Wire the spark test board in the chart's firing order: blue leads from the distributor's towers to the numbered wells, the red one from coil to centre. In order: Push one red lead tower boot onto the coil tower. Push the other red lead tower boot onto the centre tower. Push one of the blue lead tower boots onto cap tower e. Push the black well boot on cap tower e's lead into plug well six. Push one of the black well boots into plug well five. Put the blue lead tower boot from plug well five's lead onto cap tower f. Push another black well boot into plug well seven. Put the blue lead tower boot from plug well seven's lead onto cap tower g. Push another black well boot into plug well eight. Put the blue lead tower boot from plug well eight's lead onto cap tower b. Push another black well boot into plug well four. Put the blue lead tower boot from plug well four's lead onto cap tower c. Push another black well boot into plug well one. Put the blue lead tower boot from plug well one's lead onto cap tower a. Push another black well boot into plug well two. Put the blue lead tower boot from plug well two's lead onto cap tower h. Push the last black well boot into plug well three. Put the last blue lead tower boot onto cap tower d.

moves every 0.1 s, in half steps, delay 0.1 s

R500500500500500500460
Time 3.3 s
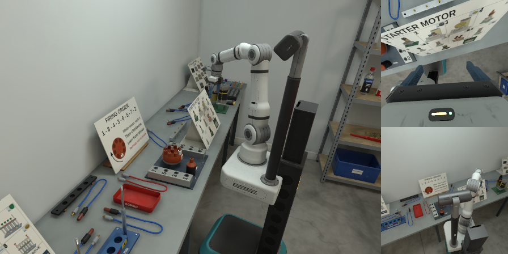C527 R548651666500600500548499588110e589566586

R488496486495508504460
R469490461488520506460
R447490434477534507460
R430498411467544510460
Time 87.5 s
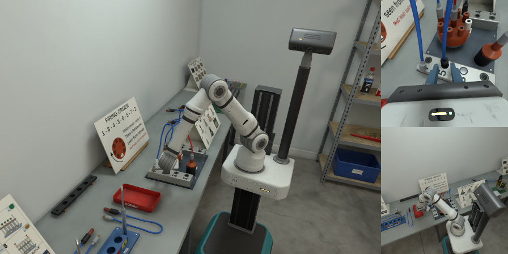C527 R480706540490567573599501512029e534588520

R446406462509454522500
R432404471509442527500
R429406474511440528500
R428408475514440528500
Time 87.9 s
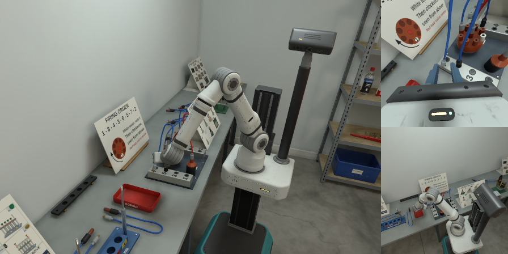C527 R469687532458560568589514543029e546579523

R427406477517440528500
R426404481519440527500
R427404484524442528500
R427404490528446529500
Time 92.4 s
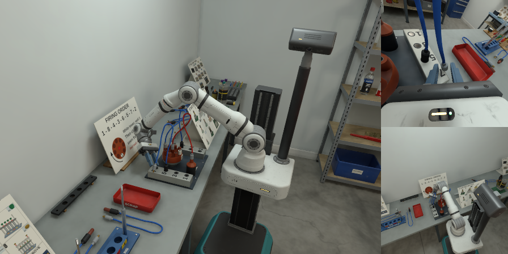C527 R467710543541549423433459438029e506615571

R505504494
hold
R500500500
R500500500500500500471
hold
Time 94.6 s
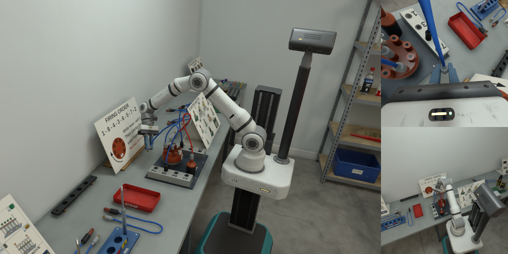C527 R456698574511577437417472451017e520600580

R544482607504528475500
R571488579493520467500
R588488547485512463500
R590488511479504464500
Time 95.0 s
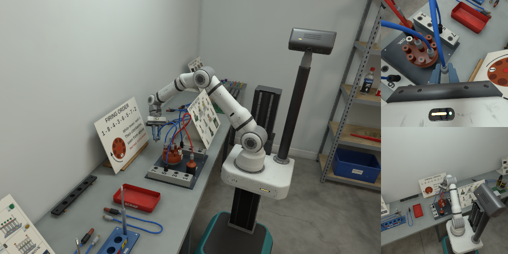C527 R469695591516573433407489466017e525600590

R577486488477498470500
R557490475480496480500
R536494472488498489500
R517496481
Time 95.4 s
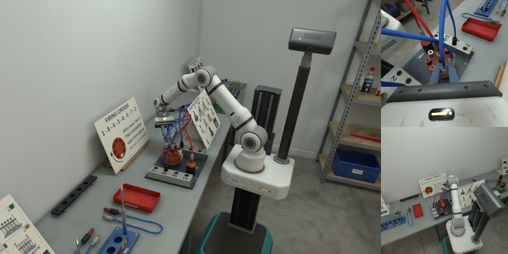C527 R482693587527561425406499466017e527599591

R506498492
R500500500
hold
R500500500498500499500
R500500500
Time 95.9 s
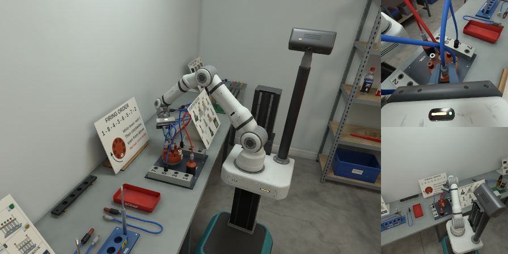C527 R482693586527561425406500466017e527599591

R501510498
R504518495
R504520495
R501514498502500501500
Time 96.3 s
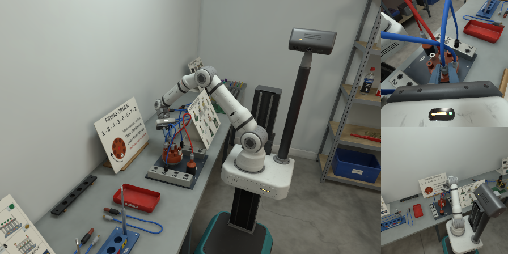C527 R483695586528560425406500466017e526600591

R500514500
R500514500
hold
hold
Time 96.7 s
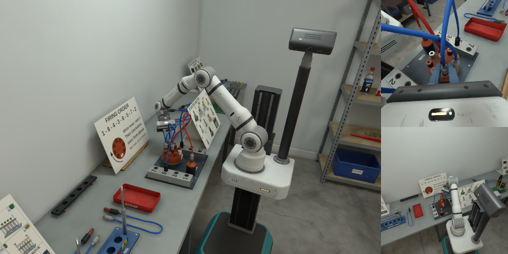C527 R483698586528560425406500465017e525601592

hold
hold
R500514500
R500524497
R501530496
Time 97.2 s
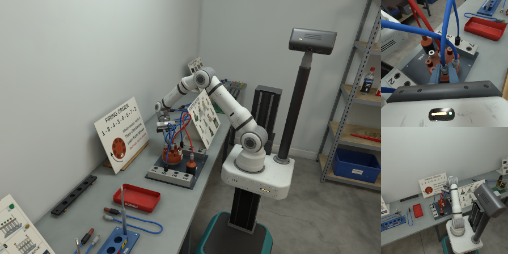C527 R483699586528560425406500466017e525602592

R502534494
R502530494
R501526496
R500514497
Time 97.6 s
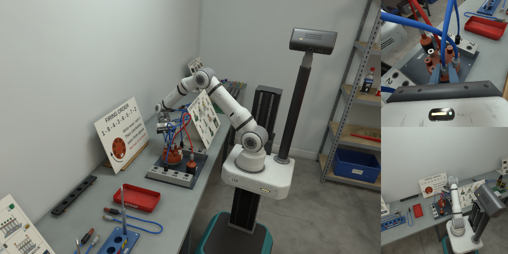C527 R483700586527560425406499466017e524602593

R500502500
R500500500
R500498500
hold
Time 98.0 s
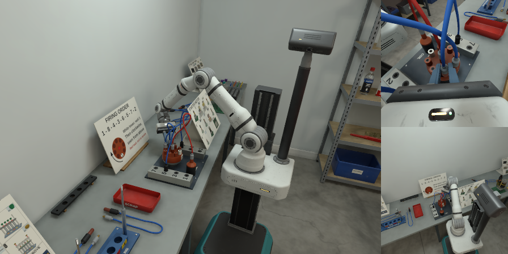C527 R483700586527561425406500466017e525602592

hold
R500498500500500500510
R500500500500500500509
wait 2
R498500499
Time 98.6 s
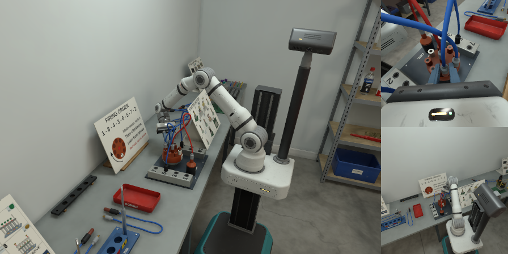C527 R484700586528561425406500465026e525602592

hold
R497498500
R496496502
R492490511
R487480523
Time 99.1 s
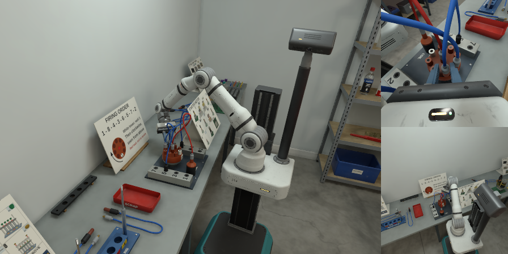C527 R484700586528561426406501465026e525602592

R483470535
R484464543
R481458551
R478452559
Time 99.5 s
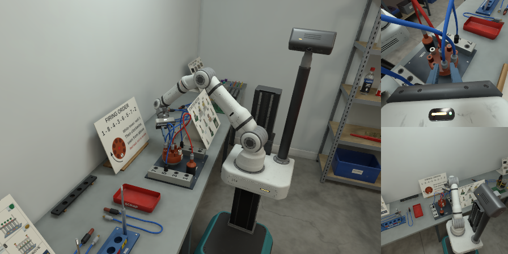C527 R480694593527561425406500466026e526603595

R472450547
R467450517499504502500
R459456474500506503505
R457464434502506504500
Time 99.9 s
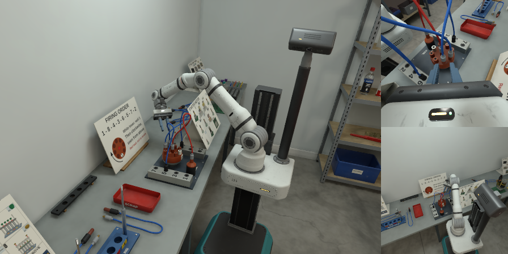C527 R474684600526561425406500467026e526603596

R462476411504504505500
R473484407
R486488416
R497488428498498499500
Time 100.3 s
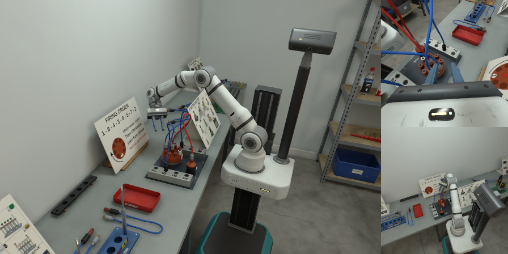C527 R467679583523563426405498469031e525597586

R502484444498494496500
R504476462496494495500
R501476483
R501486496
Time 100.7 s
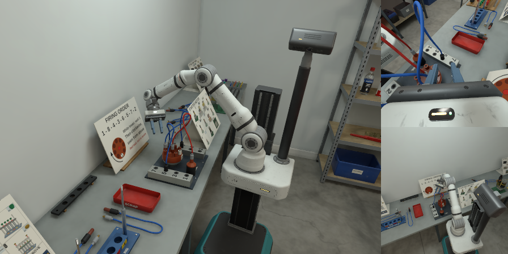C527 R468675573527561425406500466031e526595581

R501496498
hold
hold
R502500504 B501499506
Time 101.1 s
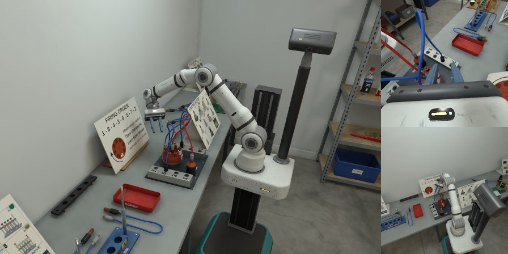C527 R468674573527561425406500466031e526595581

B504500518
B509500537
B500500500
hold
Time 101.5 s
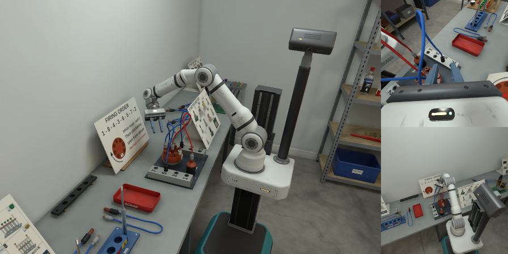C527 R468674572527561425406500466031e526595581

hold
hold
hold
hold
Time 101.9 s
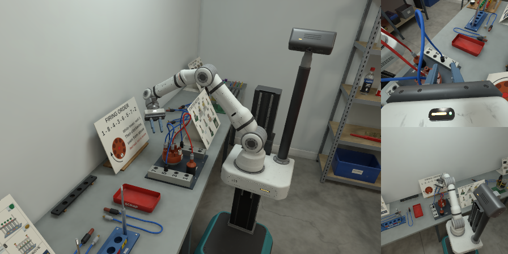C527 R468674573527561425406500466031e526595581

hold
hold
hold
hold
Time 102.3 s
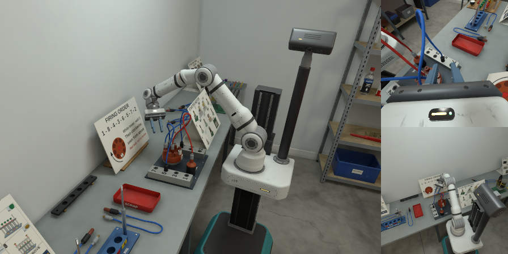C527 R468674573527561425406500466031e526595581

hold
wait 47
B499500498
B498500494
B498500490
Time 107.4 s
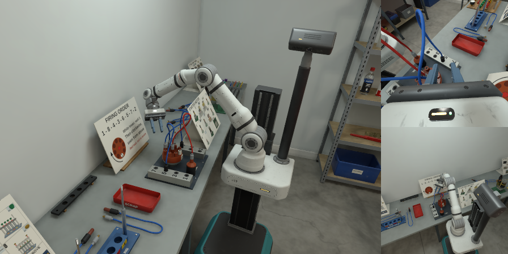C527 R468674573527561425406500466031e526595581

B498500487
B500500500
hold
R501500496
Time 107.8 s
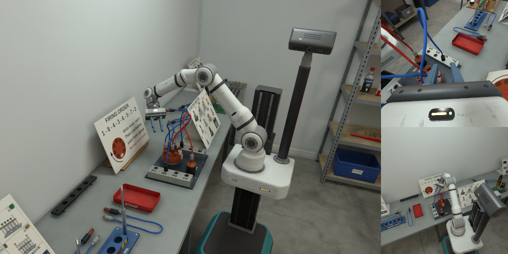C527 R468674575526561425406500467031e526595582

R501500496
R500500497
R498500496500498500500
hold
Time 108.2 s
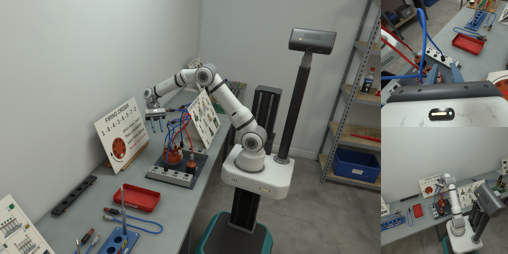C527 R468674574526561425406500467031e526595582

hold
hold
hold
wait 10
R488478493504502505500
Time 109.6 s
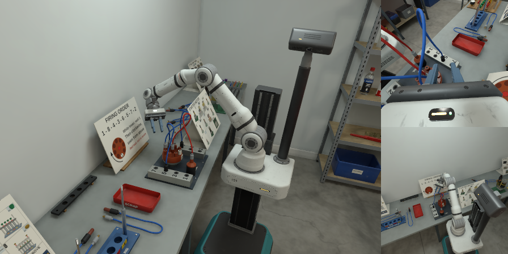C527 R468674573527561425406500466031e526595582

R473454482508502509500
R467434457504496508500
R470430434499488502500
R478428423495490496500
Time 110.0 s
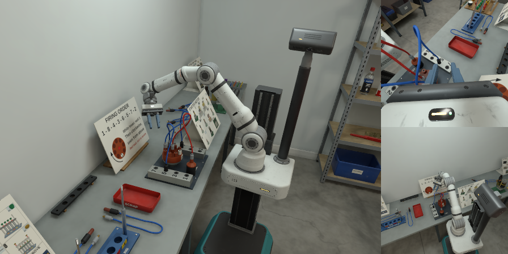C527 R462663566526564428407497463031e527592576

R488426423495496496500
R499432436496504495500
R499440449496508495500
R498452463498508496500
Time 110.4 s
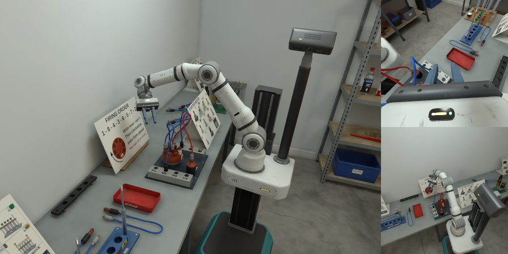C527 R461650552528561426407499464031e530587569

R498462476
R498478489
hold
R500498500
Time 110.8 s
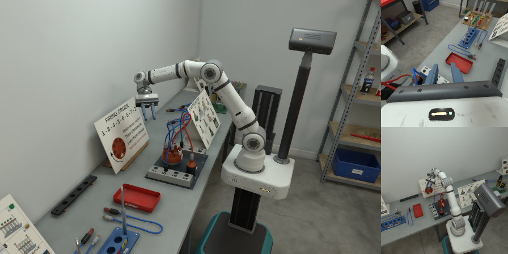C527 R460644549527561425406499466031e531586568

hold
R500500500500502500500
hold
R498500509500502500500 B497500504
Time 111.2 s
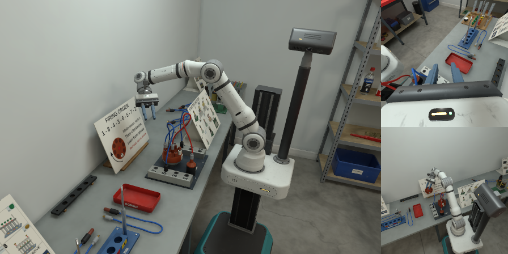C527 R460644549526561425406499466031e531586568

B488500504
B476500504
B465500504
B458500504
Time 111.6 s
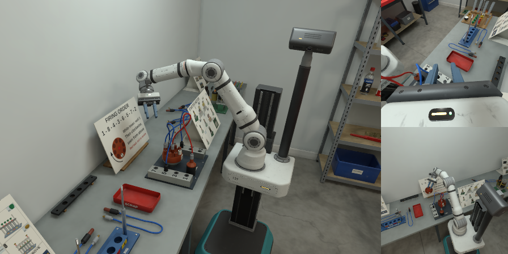C527 R464644558526561425406499467031e535586576

B455500504
B456500504
B461500504
B470500504
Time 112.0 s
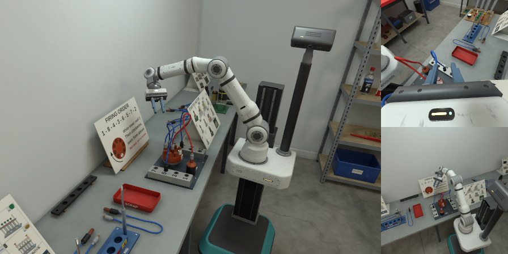C527 R471644574526561425406499467031e542586592

B483499504
B497500509
B509500522
R498502493 B520500540
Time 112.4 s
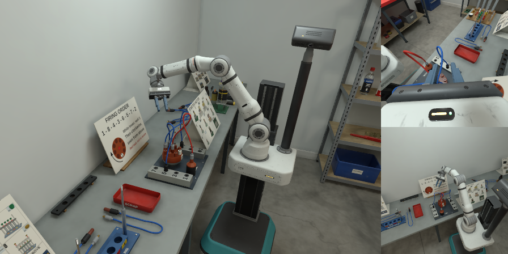C527 R473644574527561425406499465031e543586593

B530500559
R501500496 B536501577
B538501588
B536500592
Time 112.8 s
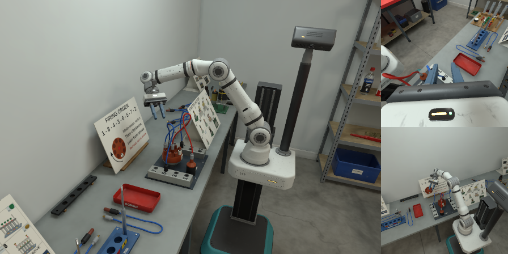C527 R472644543536561429411499454031e540586572

R499500502 B531501587
B523502574
B512502554
R500500507 B506504529
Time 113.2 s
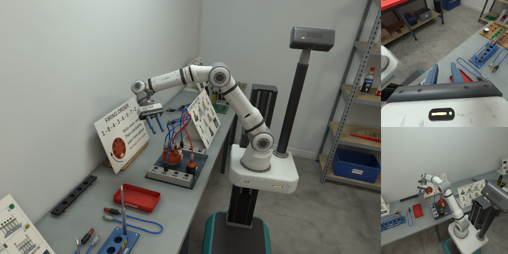C527 R475644513547561436420500441031e538586552

B507505511
R499500504 B515506504
R498502496 B522505497
B529504488
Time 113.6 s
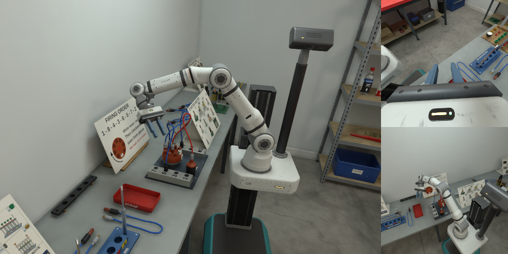C527 R477644505549561437421499438031e538586545

B536503481
B542502476
R500500497 B546501470
B551500465
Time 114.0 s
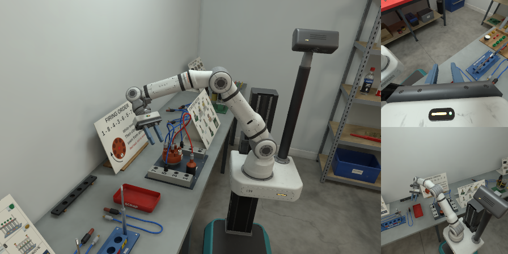C527 R474644490548561437421499439031e536586530

B555499463
B558498462
B560498461
B561497461
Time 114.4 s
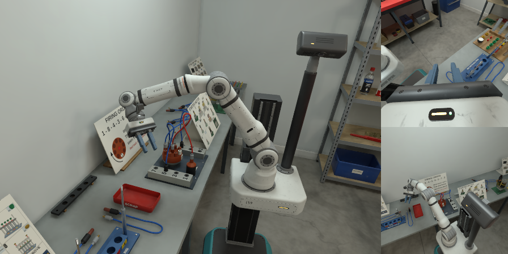C527 R469644474545561435418499443031e532586510

B561496463
B560496464
B557495467
B553495471
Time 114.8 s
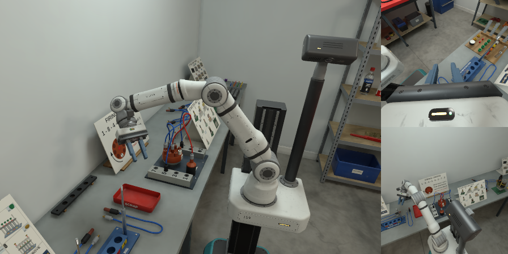C527 R461644458541561432415499448031e527586491

B550495475
B545494480
B540494486
R500500500 B533494492
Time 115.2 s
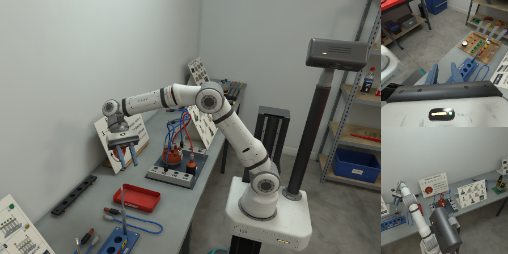C527 R454644449537561430411499454031e522586477

B527494499
B520494505
R502498501 B512494507
hold
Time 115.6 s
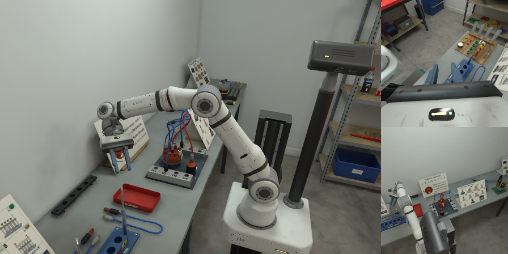C527 R451644442535561429411499455031e520586470

hold
hold
hold
hold
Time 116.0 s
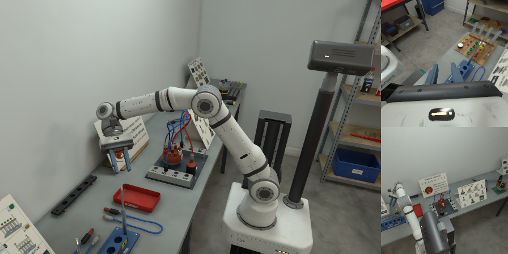C527 R452644442536561429411499455031e520586469

hold
R498500496499502502503 B500500500
R484500475492506514500
R463504449484512528500
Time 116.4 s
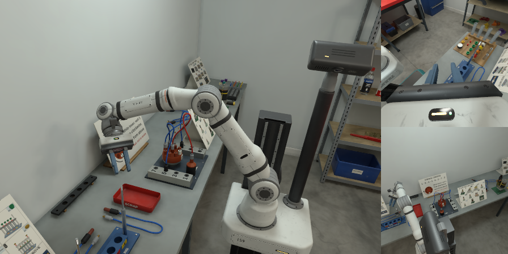C527 R450644440532561427410495456034e520585469

R445514428480522543500
R428526420478532551500
R413534426483540555500
R404540442492544554500
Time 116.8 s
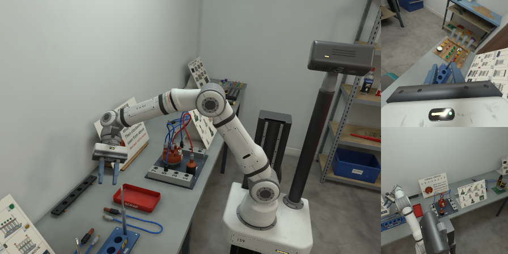C527 R437649425498555416411461476034e524582465

R395546463503550552500
R393550482514554548500
R390556502524556541500
R390562519532556534500
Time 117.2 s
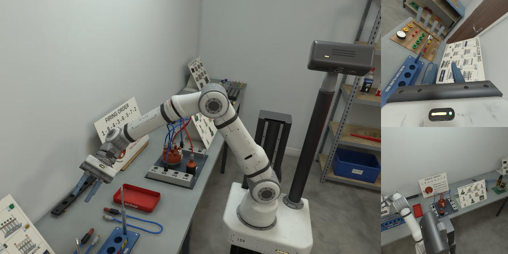C527 R415659420453552429425434501034e524582460

R395568533538556526500
R401572540545556520500
R413574544550554510500
R426578544552552502500
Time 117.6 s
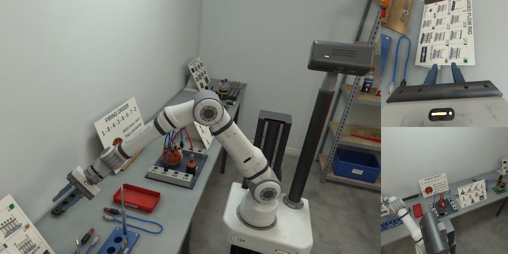C527 R395673427425558469437422505034e517588453

R446578542552548492500
R465578533549544482500
R483580525546540472500
R498580519543538467500
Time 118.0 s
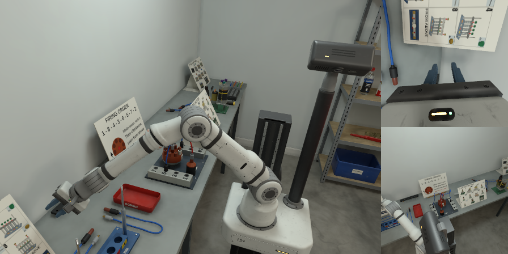C527 R387689434429570513430429500034e507600443

R516578512539536462500
R528572506534536455500
R540568500528534451500
R547562498522532449500
